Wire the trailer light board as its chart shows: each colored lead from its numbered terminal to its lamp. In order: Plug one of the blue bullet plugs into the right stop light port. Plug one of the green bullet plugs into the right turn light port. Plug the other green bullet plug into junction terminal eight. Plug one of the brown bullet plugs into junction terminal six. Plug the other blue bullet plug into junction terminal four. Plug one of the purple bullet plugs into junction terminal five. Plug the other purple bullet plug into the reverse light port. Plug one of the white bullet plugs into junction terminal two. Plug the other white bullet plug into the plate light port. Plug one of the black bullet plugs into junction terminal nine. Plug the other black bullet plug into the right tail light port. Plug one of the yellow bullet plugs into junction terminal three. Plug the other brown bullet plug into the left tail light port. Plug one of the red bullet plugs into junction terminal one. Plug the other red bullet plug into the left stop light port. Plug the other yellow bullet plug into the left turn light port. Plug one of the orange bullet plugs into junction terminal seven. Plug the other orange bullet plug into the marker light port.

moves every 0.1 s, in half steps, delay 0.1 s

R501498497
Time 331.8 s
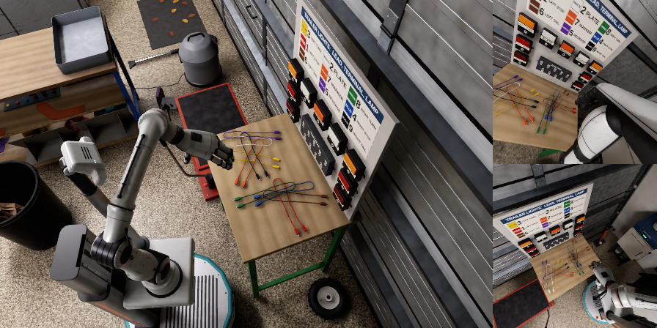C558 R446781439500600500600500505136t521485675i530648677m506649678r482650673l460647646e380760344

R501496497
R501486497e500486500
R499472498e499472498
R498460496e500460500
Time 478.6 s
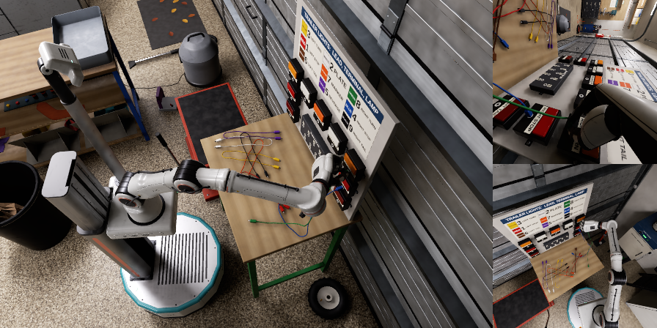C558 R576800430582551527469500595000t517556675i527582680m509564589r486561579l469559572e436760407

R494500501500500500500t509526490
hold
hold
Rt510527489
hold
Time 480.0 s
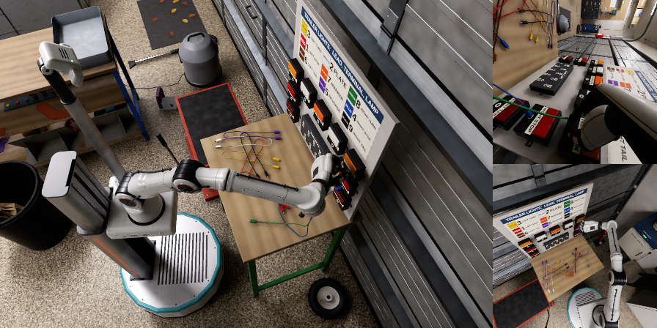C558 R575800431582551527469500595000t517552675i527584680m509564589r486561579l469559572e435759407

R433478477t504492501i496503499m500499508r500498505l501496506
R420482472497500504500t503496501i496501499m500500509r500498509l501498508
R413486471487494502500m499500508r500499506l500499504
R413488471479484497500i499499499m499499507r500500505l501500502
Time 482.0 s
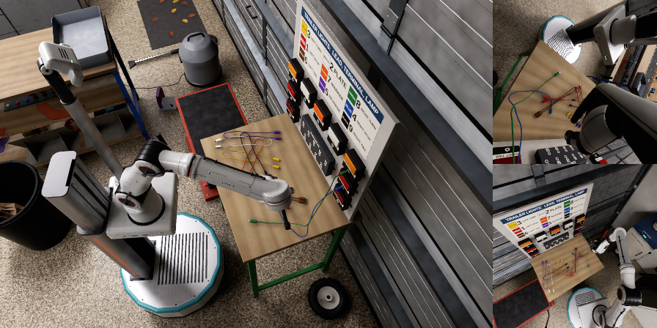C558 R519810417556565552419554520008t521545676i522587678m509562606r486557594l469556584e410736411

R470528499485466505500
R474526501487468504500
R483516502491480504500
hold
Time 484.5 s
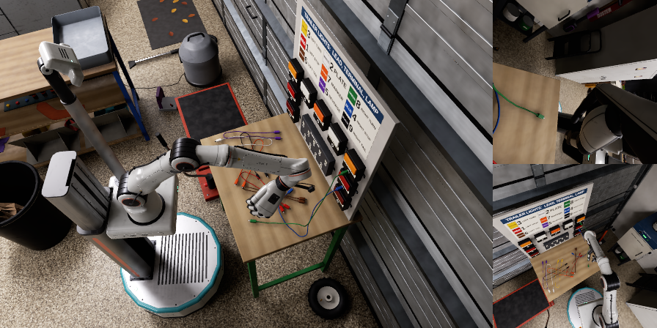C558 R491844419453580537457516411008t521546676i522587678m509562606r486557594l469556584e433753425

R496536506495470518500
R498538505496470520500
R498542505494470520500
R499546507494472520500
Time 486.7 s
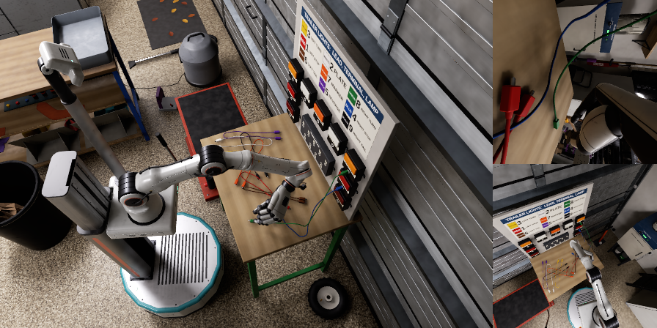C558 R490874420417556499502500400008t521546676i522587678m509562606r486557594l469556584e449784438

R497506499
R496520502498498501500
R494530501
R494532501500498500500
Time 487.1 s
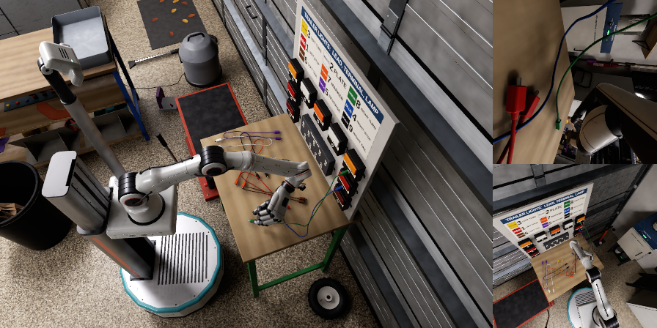C558 R489877420417556498502500400008t521545676i522587678m509562606r486557594l469556584e449785438

R496528500500498500500
R496522502
R497518499
R497510499
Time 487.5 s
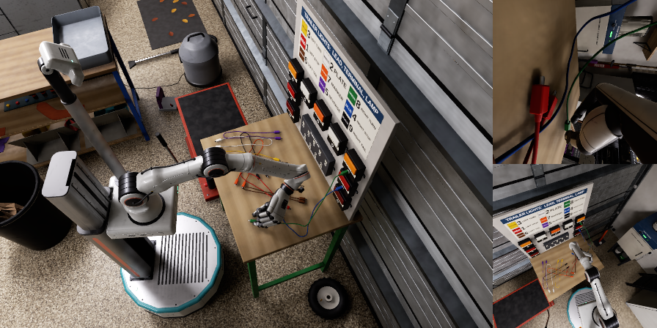C558 R489883420417555497503499400008t521545676i522587678m509562606r486557594l469556584e450789439

R497506499
hold
hold
hold
R499500498t500504500i501494500
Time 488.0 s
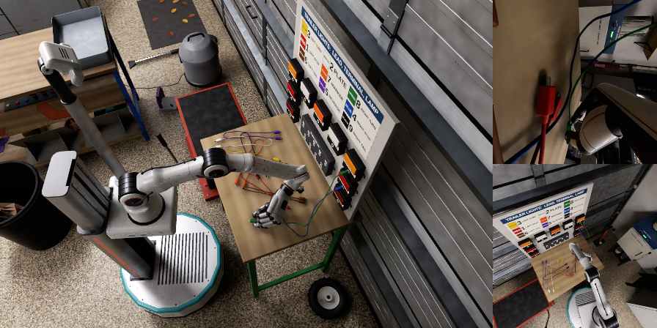C558 R489884420417556497503499400008t521546676i522587678m509562606r486557594l469556584e451790439

R499502498
Ri501494500
R497500499t500503501i501494500
Rt500503500i501494499
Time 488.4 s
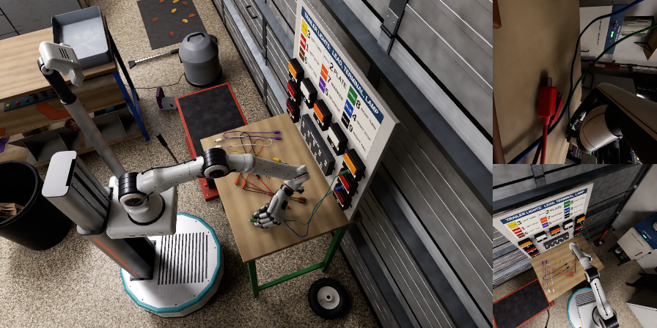C558 R489885420417556497503499400002t521549676i523582679m509562606r486557594l469556584e451791439

Rt500501500i500497499
Rt501508497i501491496m500500498r500500498l501500499
Rt502516495i503483494m500499495r500500496l501501496
Rt502515495i503485495r500500496
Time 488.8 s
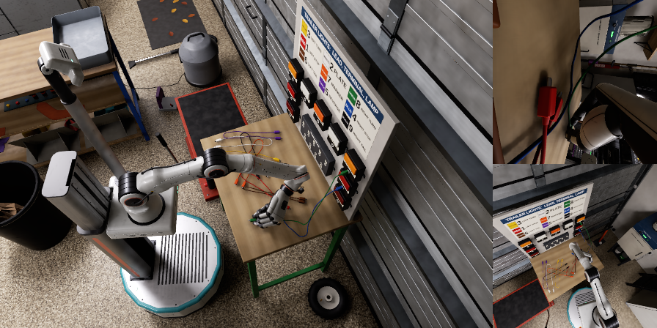C558 R489885420417556497503499400000t521549677i523580678m509562605r486557593l470556584e451791439

Rt501508497i502491497m500500495r500500496l501501496
Rt501510496i501489496m500500495r500500496l501501497
Rt501512496i501487495r500500496l501501497
Rm500500496r500501496l500501497
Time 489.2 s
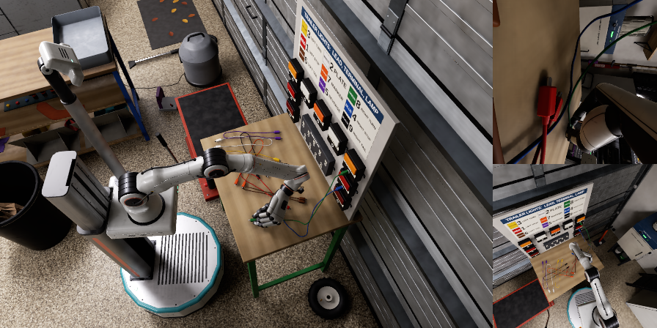C558 R489885420417556497503499400000t521550676i523579678m509562599r486557588l470557579e451791439

Rt501509498i501492498m500500496r499501496l500500497
R497494499t502510497i502490497m500500496r499501496l500501497
R497480499t502512497i502489497m500500496r499501496l500501497
R500464500503502496500t502513497i502488496m500500496l500501497
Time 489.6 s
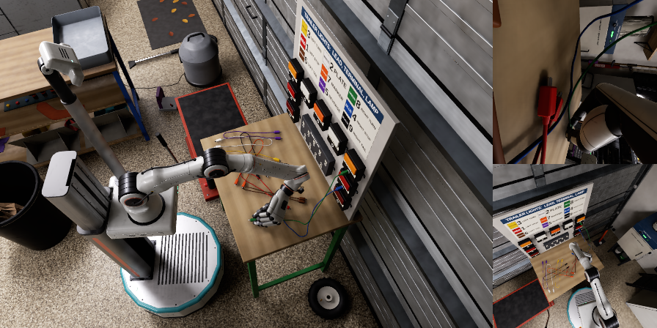C558 R489885420417556497503499400000t521550676i523579678m509562594r486558583l470558575e451790439

R507454505505506491500m500501497r500502498l500501498
R514454511507512483500t502514496i502486495m500501497
R518462514510520480500t502513496i502488496m500502498r500502499
R517470512512524479500r499502499
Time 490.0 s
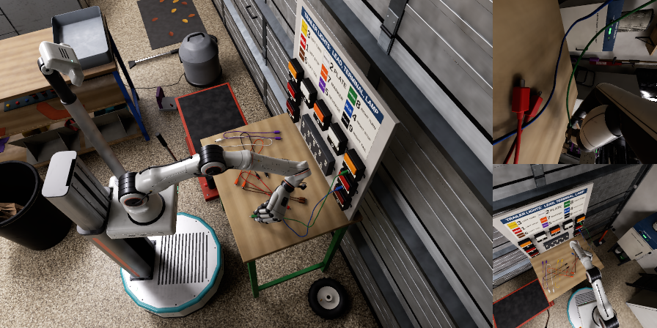C558 R491877422421562503499502400000t521550676i523579678m509563590r486560580l469560573e448782438

R516478510512528479500t502516495i503485494
R512482507511530481500t502518494i503482493
R512486507512530483500t502515495i502485494
R512486507512530483500t502518494i502482493
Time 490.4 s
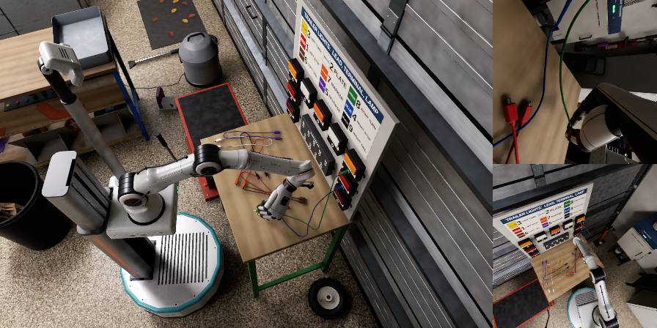C558 R495872426434572523480512403000t521551676i524579678m509564589r485561579l469560572e446775433

R513488509512532483500t502516495i502484494
R513488509513532485500t502514496i502486496
R511488510514534487500t503517494i503484494
R512488512512534488500t502514496i502486495
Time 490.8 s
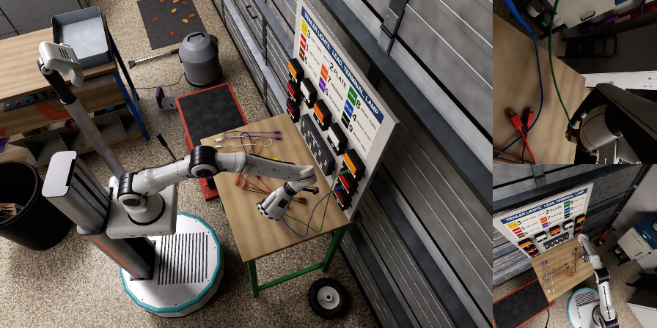C558 R500870429451576543460524411000t521551676i523579678m509564589r485561579l469560572e444770428

R512490512510534489500t502516495i503483494
R514490511511534490500t502514496i502486495
R512490512512534492500t502517495i503483494
R512490512512534492500t503519493i503480492
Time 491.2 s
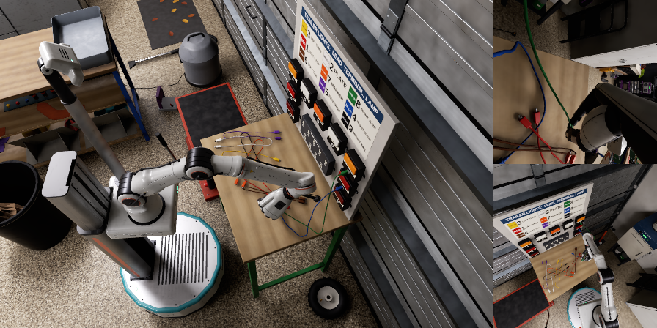C558 R504868433472576559441535427000t521551676i523579678m509564589r485561579l469560572e442766423

R513490514512534492500t503517494i503483493
R513492514513534494500t503519493i504481492
R514490515512534497500t503517495i503483494
R512492516513534498500t503519494i503481493
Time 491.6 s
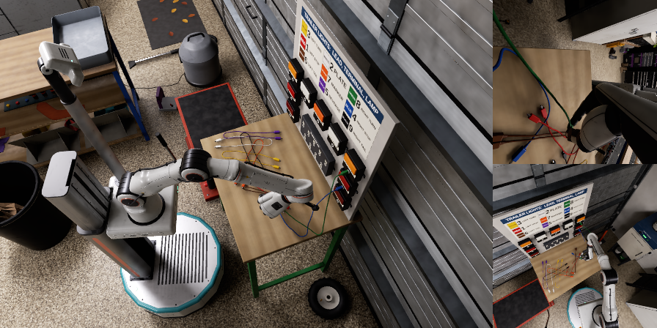C558 R509866437493571570427544448000t521551676i523579678m509564589r485561579l469560572e439762419

R512490516513536498500t503522493i503478492
R514490515513536498500t503525491i504475490
R514490515511534499500t504527490i505473488
R512492516510530502500t503524491i503476490
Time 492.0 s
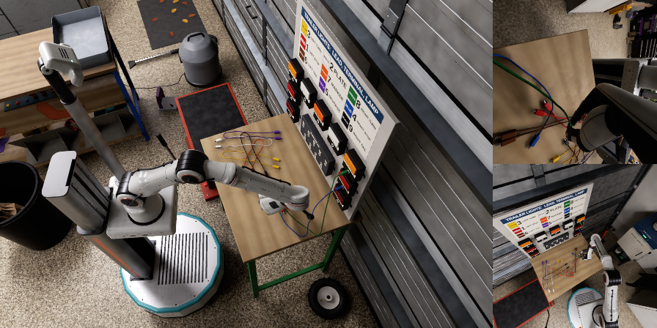C558 R513864441514565575417548473000t521551676i524579678m509564589r485561579l469560572e436759416

R507494510507518501500t504526490i505474489
Rt504527490i505473489
Rt503524491i504477490
Rt503516495i500483494m500500499r500501499l500500499
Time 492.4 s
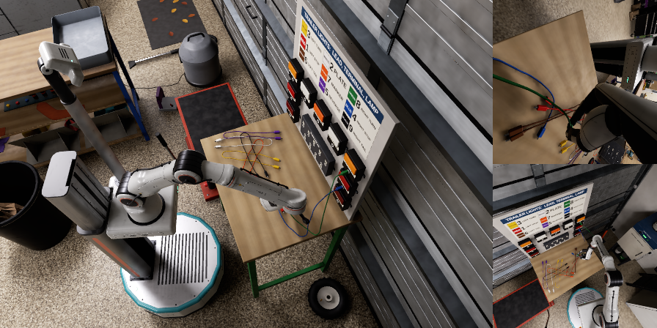C558 R516863443524562575414549488000t521551676i526579678m509564589r485561579l469560572e435757415

Rt503511497i499488496
R499498503503506501500
R505494511505520502500m500500501l501500500
R513492518510530502500
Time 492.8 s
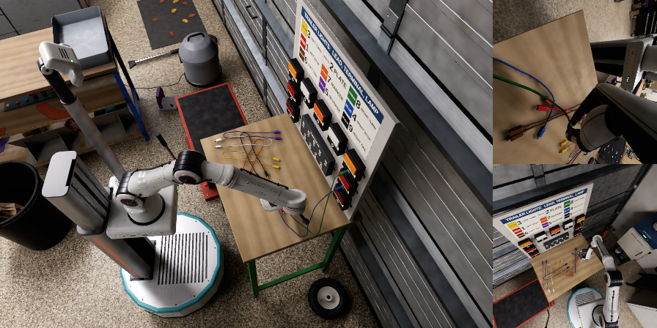C558 R516863443525561575413549489000t521551676i523579679m509564588r485562579l468560572e435757414

R515490522511534504500t503515495i503485494
R517490521512536506500t503518494i503482493
R517488521512534506500t503521493i503479492
R517488521512534506500t503524492i503477491
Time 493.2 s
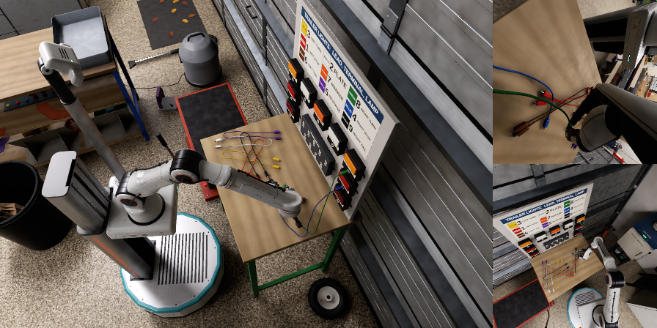C558 R521861447542557571412546515000t522551676i523579678m509564589r485562579l468560572e433755414

R518488523512534507500t504526490i505474489
R518490523512534507500t504527489i505473488
R518490523512534507500
R518488524513534509500t504526490i503472488
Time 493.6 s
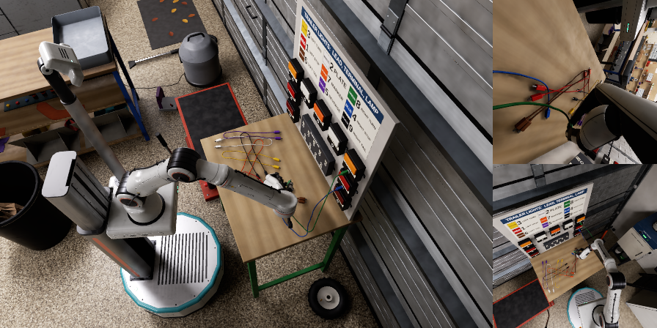C558 R526859452556554563417539541000t522552676i525579679m509564589r485562579l468560572e431752414

R518486524513532509500
R520486524513532509500
R520486524513534509500
R521488525513534509500
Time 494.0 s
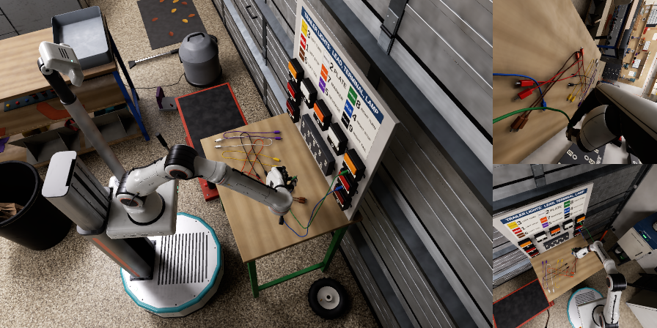C558 R532857456567553552428528564000t521551676i523579678m509564589r485562579l468560572e429750416

R521488525513532509500
R523486524514530511500
R523486524514530511500
R526488525513530509500
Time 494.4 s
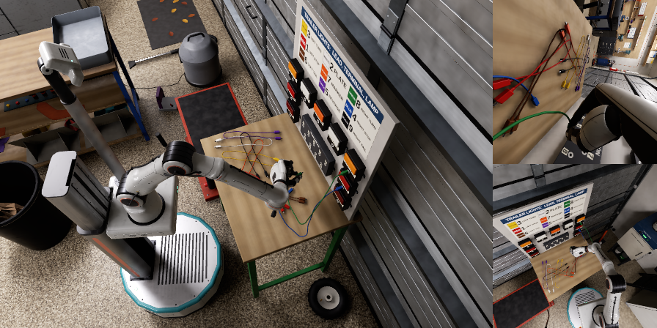C558 R537855461574555539445515582000t521551676i523579678m509564589r485562579l468560572e427748418

R528488526512526507500
R531488527512522506500
R537490526511516504500
R541492525509510500500
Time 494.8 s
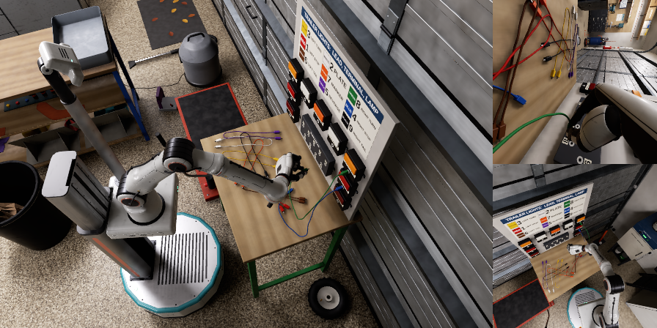C558 R544853466577557529462504593000t521551676i523579678m509564589r485562579l468560572e427748422

R540496518
R528500513
R514500506500500496500t505525491i505474489
Rt504523492i504477491
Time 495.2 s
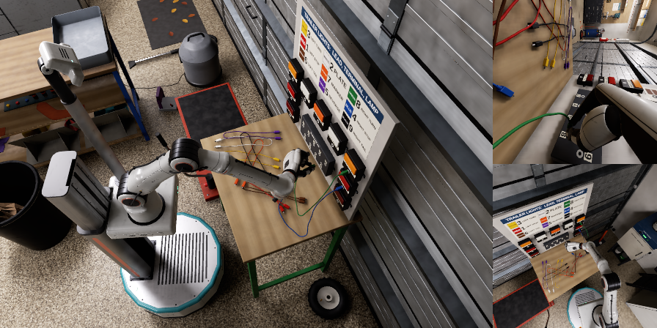C558 R553852471577557528466500594000t521551676i523579678m509564589r485562579l468560572e431752423

Rt504520493i501479491
Rt503512496i494486494m500500499
Rt505511497i499487495
Ri501488496
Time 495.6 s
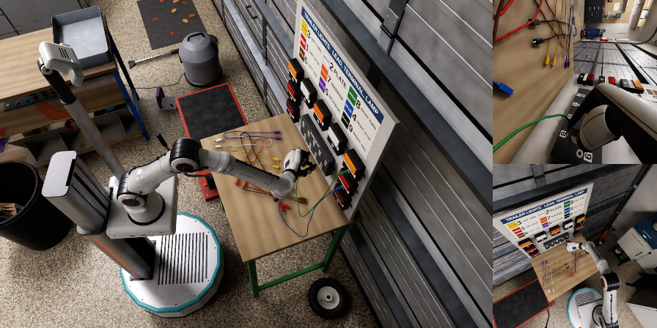C558 R553852471578556527467501594000t521551676i524579678m509564589r485562579l468560572e432752424

hold
hold
hold
hold
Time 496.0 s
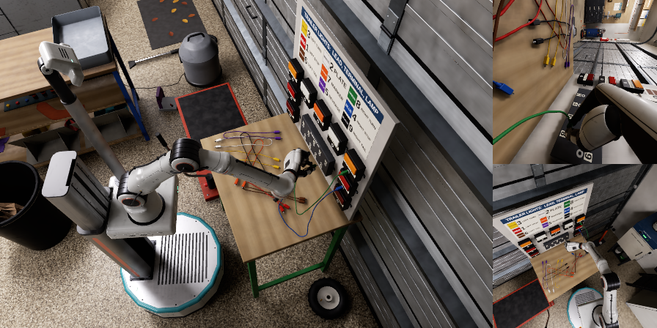C558 R553852471578556527467501594000t524550676i523579678m509564588r485562579l468560572e432752424

hold
Rt501513496m500500501
hold
hold
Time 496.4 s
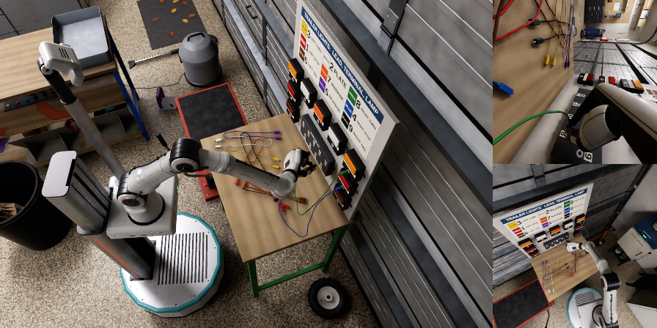C558 R553852471578556527467501594000t523550676i523579678m509564588r485562579l468560572e432752424

R504496498500498500500
R510496497502496499500
R513498498502494499500
R511500499
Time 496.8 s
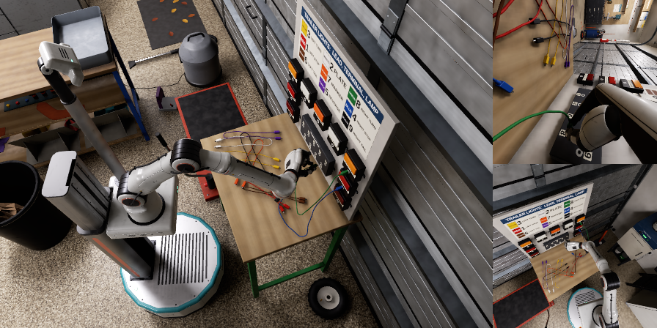C558 R555852471578555529465500594000t523551676i523579678m509564589r485562579l468560572e433753423

R509498500
R507496501
R505498502
R504498503
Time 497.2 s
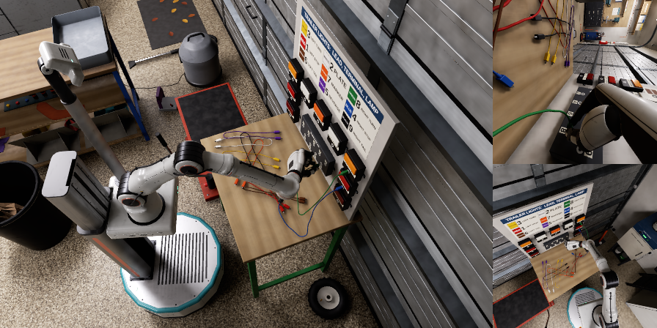C558 R557852471578555530464500593000t523551676i523579678m509564589r485562579l468560572e435756423

R503498501
R503496501t500512496
Rt500514496i502486495
Rt501517495i503483494
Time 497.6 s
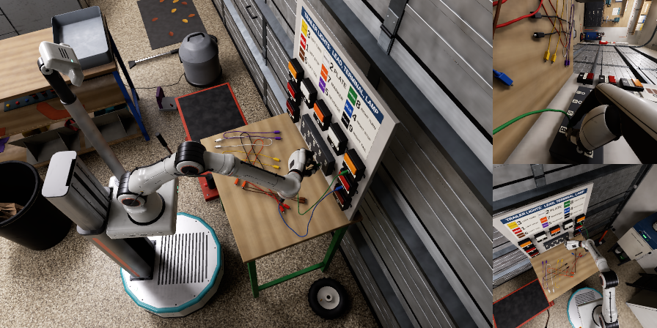C558 R558852472578555530463500593000t523551676i523579678m509564589r485562579l468560572e435757423

Rt501519494i503480493
Rt501522492i504478491
Rt502526490i505473489
R504498500t502527490i505472488
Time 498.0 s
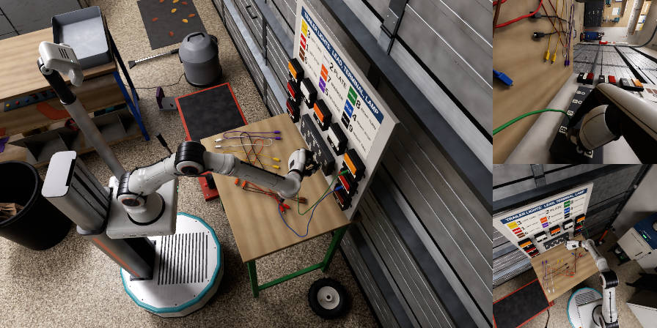C558 R558852472578555530463500593000t523551676i523579678m509564589r485562579l468560572e435757423

R505498502
R507498501
R508498503
R509500505t505526490
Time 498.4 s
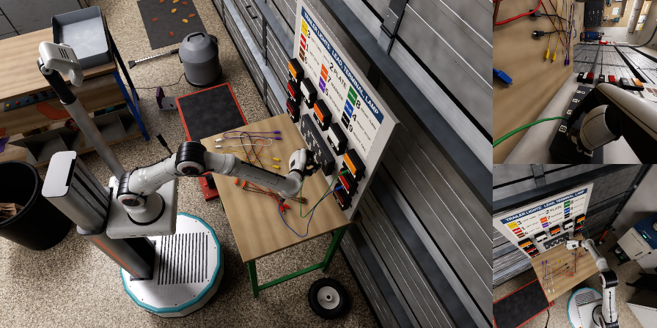C558 R559852472578555530464500593000t520552676i530578679m509564589r485562579l468560572e436757423

R512500506
R513500505t506526490
R514500506
R514500506t503525491
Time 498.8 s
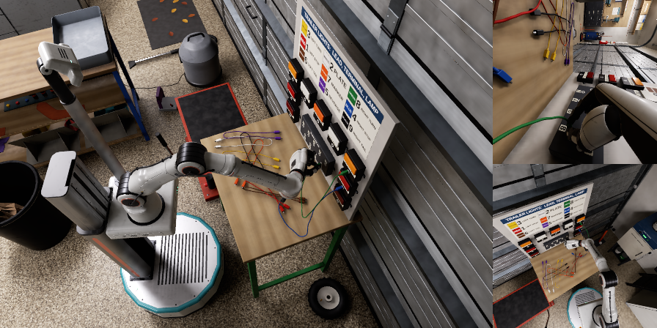C558 R560852472577556530463500593000t521553675i530578679m509564589r485562579l468560572e436758423

hold
hold
hold
hold
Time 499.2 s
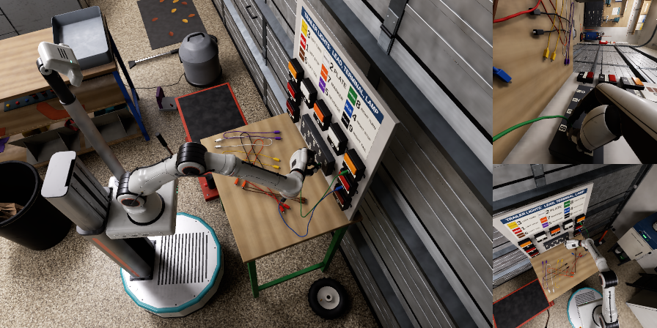C558 R560852472577556530463500593000t520553675i530578679m509564589r485562579l468560572e436758423

hold
hold
hold
hold
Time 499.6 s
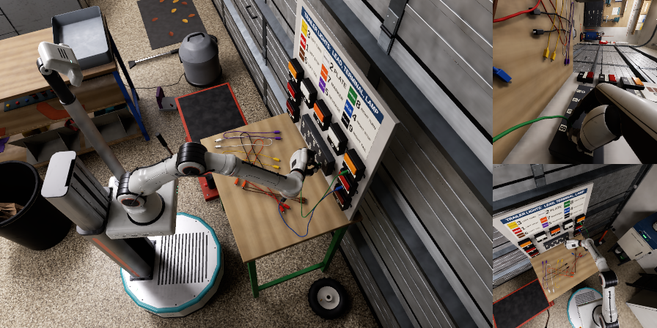C558 R560852472577556530463500593000t520553675i530578679m509564589r485562579l468560572e436758424

hold
R504500503
R497500499
R496500500
hold
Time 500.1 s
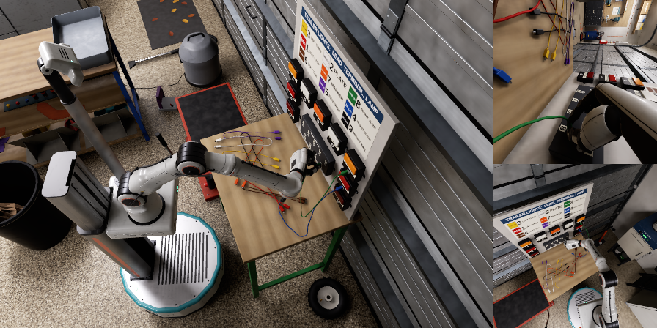C558 R560852472578555530464500593000t519553675i530578679m509564589r485562579l468560572e436758423

hold
R493498499
R488498497
R482500495500498500500
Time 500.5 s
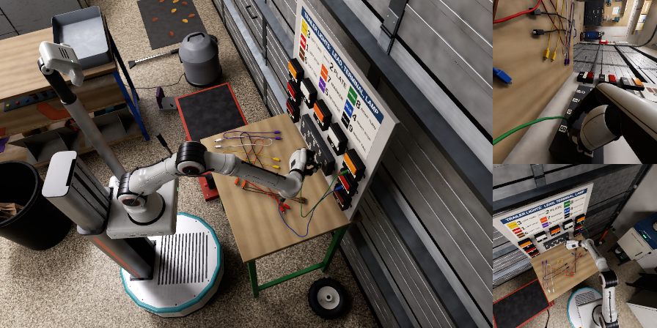C558 R559852472578555530464500593000t518553675i530578679m509564589r485562579l468560572e436757423

R482498495
R489498496t508522492i497476489
Rt508515496i496483493m500500499
Rt508510497i497488495
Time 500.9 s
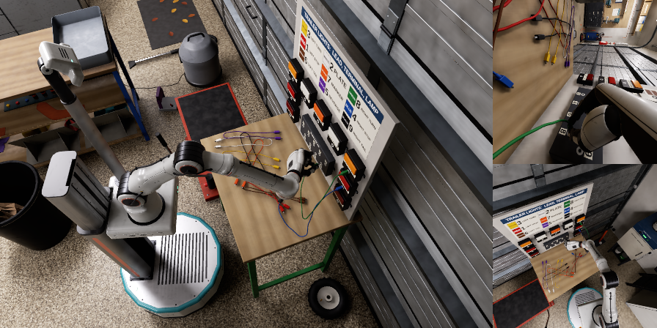C558 R556852472578555531463500593000t516552675i524578678m509564589r485562579l468560572e434756423

hold
Rt504513496i502488496
hold
hold
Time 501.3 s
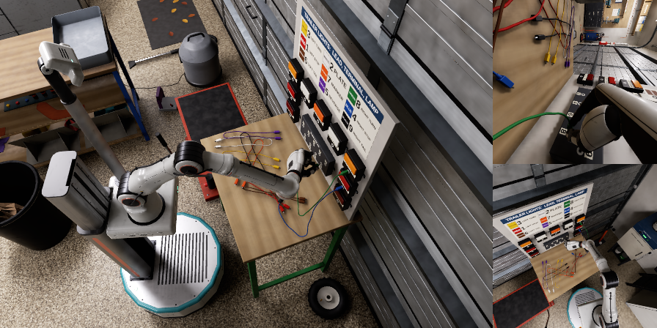C558 R556852472578555531463500593000t520550676i523578678m509564588r485562579l468560572e434756423

Rt502513496
hold
Rt501513496m500500501
hold
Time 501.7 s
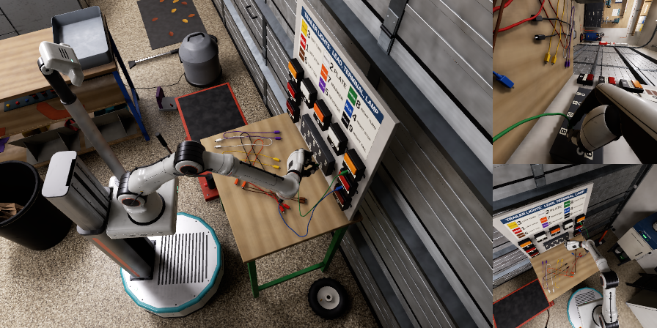C558 R556852472577555531463500593000t519550676i523578678m509564588r485562579l468560572e434756423

hold
R498498501499500503500t501513496
R501498502499500507500
R505498502
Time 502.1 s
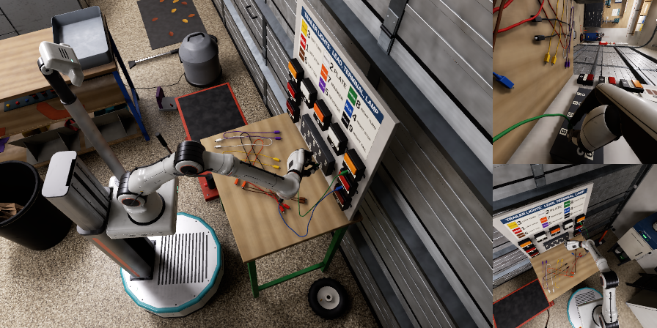C558 R556852472577556531463500593000t518550676i523579678m509564589r485562579l468560572e435756423

R505498502499500503500
R505496502
R505496502t501512496i502487495
R503498501
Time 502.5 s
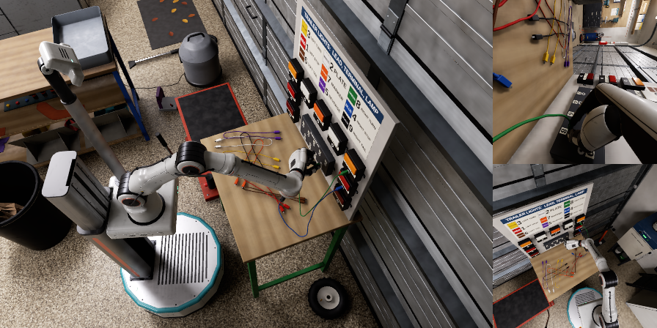C558 R558852472575558530463500593000t517550676i523579678m509564589r485562579l468560572e436757423

R503498501t501514496i502486495
R503498501t501517495i502484494
Rt502520494i503481493
Rt502523492i504478491
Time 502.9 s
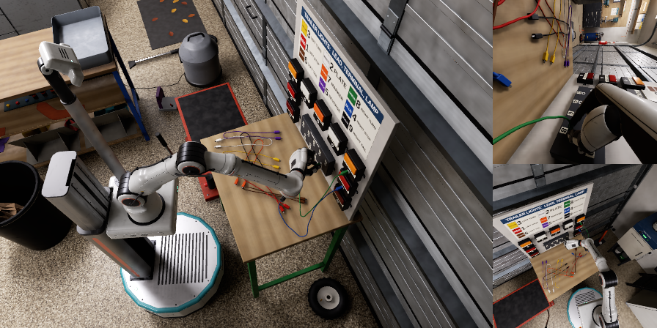C558 R558852472575558530463499593000t516550676i523578678m509564589r485562579l468560572e436758424

Rt503525491i505475489
Rt503528490i504473488
Rt505527490i501476489
Rt511523492i496482492
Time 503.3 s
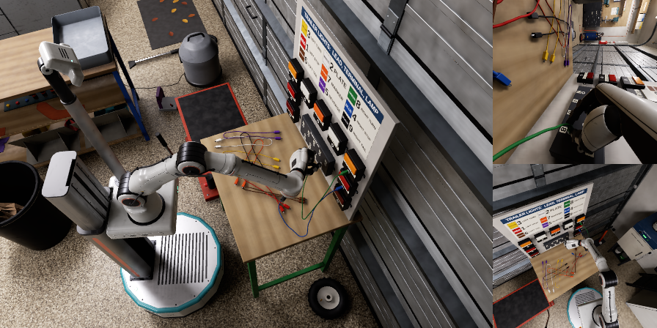C558 R559852472576558530463500593000t508556673i531572676m509564589r485562579l468560572e436758424

Rt517519494i497481490
Rt515507500i494489495m500500499
Rt510500502i499496499
Rt511482508i497518507m500499503r500498503l501498503
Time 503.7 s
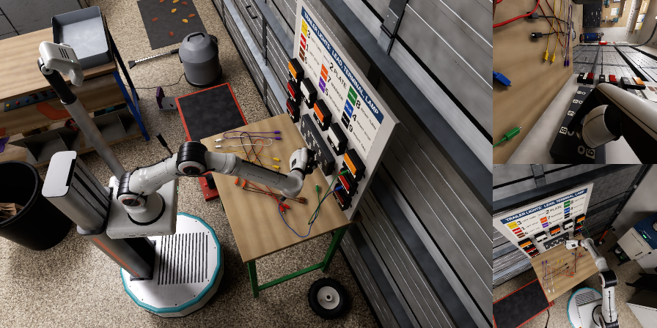C558 R559853473575558530463500593000t511570669i526561672m509564589r485562579l468560572e436758424

Rt511488507i498512506m499497517r500495515l502496513
Rt510489507i497511505
Rl501498509
Ri498510503
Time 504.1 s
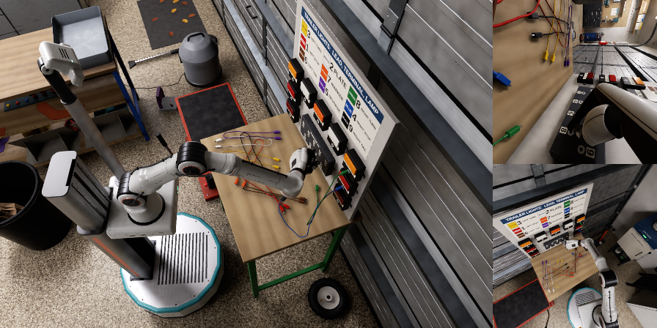C558 R559852473575558530463500593000t510568671i525565675m509561604r486557593l470556584e436758424

R498500501t511490504i500506503m500500499r500501499l500500499
R499502503t510490503m501500496r500501496l500501497
R499500503t509490503m501500495r500500496l501500496
Ri500508503m500500496r500500496l501501496
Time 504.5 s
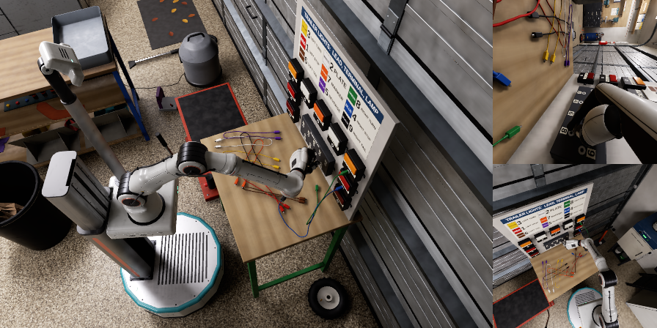C558 R559853473575558530463500593000t511568671i526564676m509561603r486557591l469556582e436758424

R497498499t508492503i501507502m500500497r500501497
Ri501508503m500501498l500501498
R494498496t507492503m500501498r500501498
R472496489t506492503i501509503m500500498l500500499
